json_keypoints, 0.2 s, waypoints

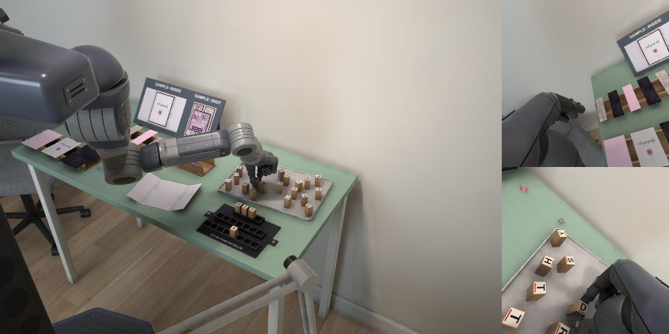R 489 -393 33, 0 0 -100, 98 -19 0, 4, tips 15 32 125, 16 60 126, 6 44 74, -10 40 66, -21 39 59. L 455 330 321, 0 0 -100, -100 0 0, 96, tips 15 12 123, 21 -106 124, 4 -106 125, -13 -107 122, -28 -104 102. Base. Camera -504 -684 801, 78 25 -57, 30 -95 0
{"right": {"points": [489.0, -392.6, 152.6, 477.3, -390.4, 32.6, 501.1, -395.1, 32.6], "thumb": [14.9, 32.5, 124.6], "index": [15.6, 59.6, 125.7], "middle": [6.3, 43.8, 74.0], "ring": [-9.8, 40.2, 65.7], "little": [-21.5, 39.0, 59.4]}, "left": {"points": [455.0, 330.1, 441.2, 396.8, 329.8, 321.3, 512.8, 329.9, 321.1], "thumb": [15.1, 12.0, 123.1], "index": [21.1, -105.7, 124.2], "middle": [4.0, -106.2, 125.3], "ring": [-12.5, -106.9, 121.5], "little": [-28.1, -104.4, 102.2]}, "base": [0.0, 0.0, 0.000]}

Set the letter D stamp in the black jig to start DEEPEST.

{"right": {"points": [489.1, -392.9, 158.9, 479.2, -390.6, 39.0, 498.8, -394.5, 38.9], "thumb": [16.0, 44.9, 120.4], "index": [17.7, 49.0, 121.3], "middle": [6.3, 43.8, 68.8], "ring": [-9.7, 40.1, 60.4], "little": [-20.0, 40.0, 54.2]}, "left": {"points": [454.6, 329.9, 441.3, 396.5, 329.7, 321.4, 512.5, 329.7, 321.3]}}
